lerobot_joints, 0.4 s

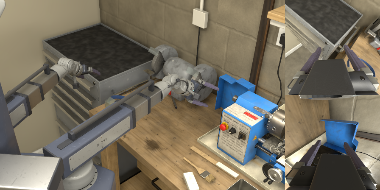R joints 35 73 57 -35 -41 -47, 581 -650 164, 40 -74 -53, 25 -47 85, 80. L joints -18 70 95 0 -40 22, 762 -57 138, 73 -23 -64, -4 -96 29, 80. Torso joints 702. Camera -725 -484 1055, 82 9 -56, 10 -99 -1
{"right_j1.pos": 34.8, "right_j2.pos": 72.8, "right_j3.pos": 56.5, "right_j4.pos": -35.5, "right_j5.pos": -40.9, "right_j6.pos": -46.7, "right_grip.pos": 100, "left_j1.pos": -17.6, "left_j2.pos": 69.8, "left_j3.pos": 94.9, "left_j4.pos": 0.1, "left_j5.pos": -40.1, "left_j6.pos": 22.4, "left_grip.pos": 100, "t1.pos": 702.4}

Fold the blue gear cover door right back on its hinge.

{"done": true}
